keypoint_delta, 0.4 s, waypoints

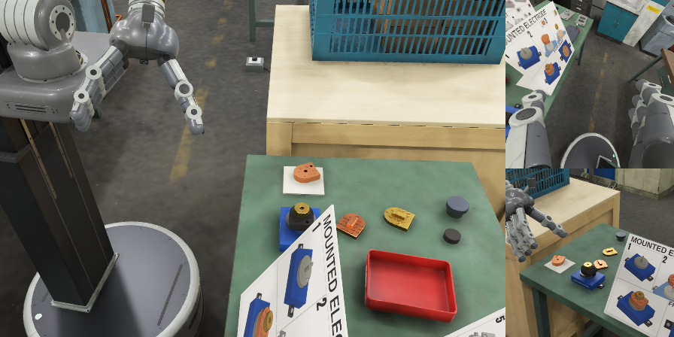R -190 414 597, -2 61 -79, -97 -21 -13, 152, tips 0 -92 176, 30 90 178, 0 90 178, -30 90 178. Base. Camera 1586, -1 66 75, 100 2 0

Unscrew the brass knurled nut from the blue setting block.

R499500500500499501500500501i500500500m500500500 B579502527
